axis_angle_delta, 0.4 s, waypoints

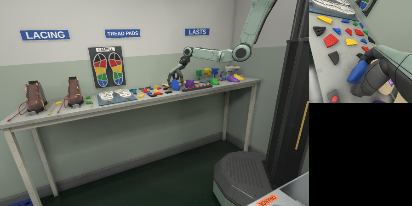R 608 -90 865, -10 5 -99, 98 -16 -11, 74, tips 19 10 149, 31 102 150, 8 103 150, -13 49 79. Base. Camera 292 1084 1111, 38 -87 -31, -92 -38 -7

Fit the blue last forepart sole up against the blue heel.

position: 0.0 0.6 1.2; rotation: -0.97 0.19 0.12 26.5; gripper: 7.4; thumb: 0.0 0.0 0.0; index: 0.0 0.0 0.0; middle: 0.0 -0.1 0.0; ring: 0.0 0.0 0.0
base: 0.0 0.0 0.0
